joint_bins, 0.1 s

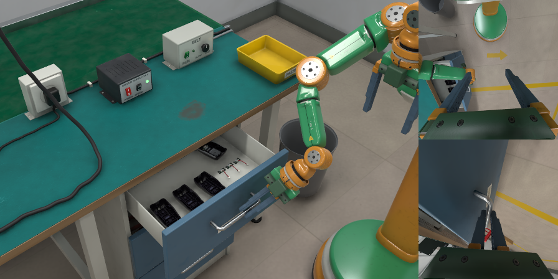R joints 55 30 -102 76 15 -67 73, 470 -229 38, 58 -37 -72, -1 89 -46, 10. L joints 113 -5 -76 85 -68 103 -85, 273 -52 353, 0 0 -100, 0 100 0, 80. Torso joints 675. Camera 1041 244 961, -50 -54 -68, -75 66 2

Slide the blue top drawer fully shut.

127 135 127 123 125 136 124 0 128 128 128 127 128 128 127 255 128
